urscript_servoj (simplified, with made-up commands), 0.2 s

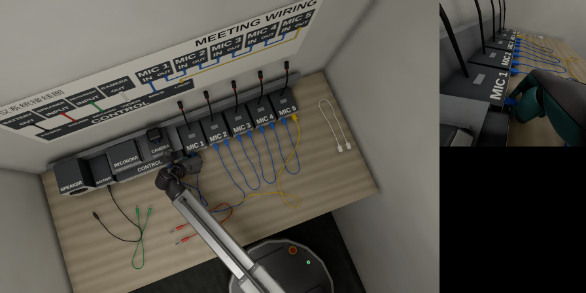R joints -19 75 327 -43 -81 145, 856 127 32, 45 -9 -89, -29 -96 -5, 0, tips 10 36 121, 16 61 122, 7 32 72, -7 28 67, -17 29 62. Torso joints 699. Base. Camera 611 104 1404, 17 -7 -98, -42 -91 0
servoj([-0.3312, 1.3070, 0.327, -0.7436, -1.4117, 2.5281])
rq_move(255)
set_thumb([0.010, 0.036, 0.121])
set_index([0.016, 0.061, 0.122])
set_middle([0.007, 0.032, 0.072])
set_ring([-0.007, 0.028, 0.067])
set_little([-0.017, 0.029, 0.062])
set_torso([0.699])
set_base([0.000, 0.000, 0.0000])

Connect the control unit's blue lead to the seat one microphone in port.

servoj([-0.3271, 1.3091, 0.334, -0.7481, -1.4126, 2.5252])
set_thumb([0.019, 0.066, 0.106])
set_index([0.022, 0.029, 0.108])
set_ring([-0.008, 0.028, 0.064])
set_little([-0.015, 0.030, 0.064])
set_base([0.000, 0.000, -0.0001])
